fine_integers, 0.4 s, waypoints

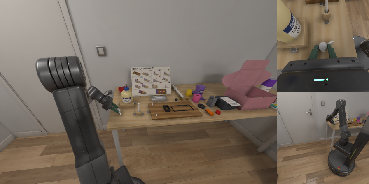R 456 -228 822, -31 -57 -76, -89 47 2, 32. Head -34 31. Camera -94 -51 1319, 71 -48 -51, -57 -82 0
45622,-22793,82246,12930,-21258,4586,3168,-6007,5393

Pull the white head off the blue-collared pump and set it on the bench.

45623,-22792,80646,12945,-21283,4743,2170,-6154,5393
